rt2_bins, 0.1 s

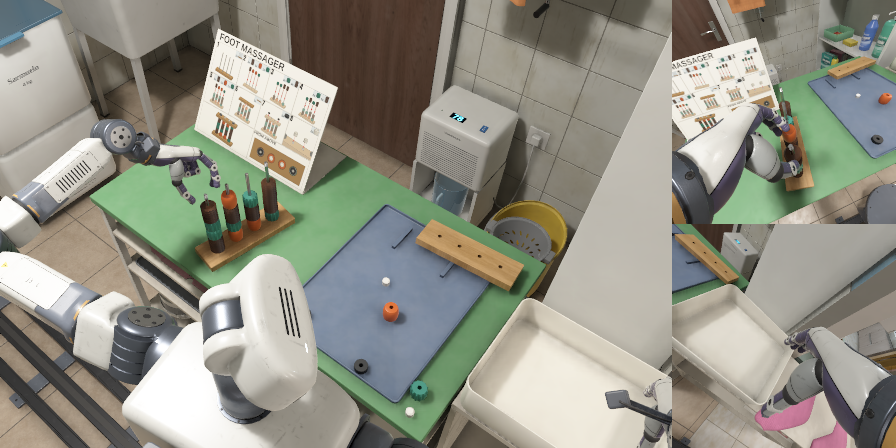R 354 -518 272, 0 0 -100, 100 0 0, 96, tips 15 -12 123, 21 106 124, 4 106 125, -13 107 122, -28 104 102. L 466 424 221, -9 -44 -89, -98 21 -1, 49, tips 15 -15 124, 23 -79 125, 6 -79 125, -10 -42 60, -22 -40 54. Base. Camera -203 -269 1186, 57 31 -76, 48 -88 0

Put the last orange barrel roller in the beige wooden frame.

0 128 128 128 128 128 128 0 128 128 128 128 128 128 128 128 128 128 128 128 128 128 128 129 115 132 127 129 132 123 128 128 128 128 128 128 128 128 128 128 126 128 128 129 130 128 128 128
